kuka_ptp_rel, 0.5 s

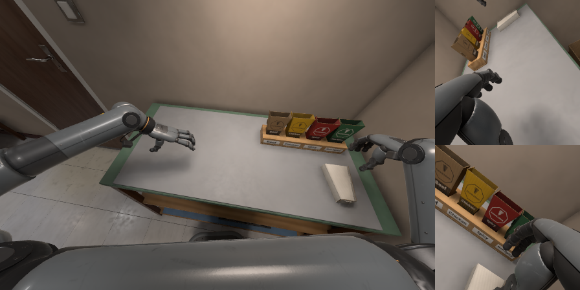R joints -26 35 38 135 47 -84 9, 363 -507 199, 1 -1 -100, 97 -23 1, 63, tips 17 7 124, 27 86 125, 6 86 125, -16 86 121. L joints 34 73 -44 120 98 -58 -42, 474 168 125, 0 1 -100, -9 100 1, 96, tips 17 37 106, 32 -130 107, 6 -131 107, -20 -131 104. Torso joints 666. Base. Camera 123 -3 631, 59 -2 -81, -4 -100 0

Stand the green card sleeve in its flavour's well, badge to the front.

R: PTP_REL {A1 -0.90, A2 -0.93, A3 0.14, A4 0.94, A5 -0.32, A6 0.10, A7 0.09}
R: GRIP(62.7)
L: PTP_REL {A1 -0.06, A2 0.10, A3 0.05, A4 0.10, A5 0.03, A6 0.05, A7 -0.01}
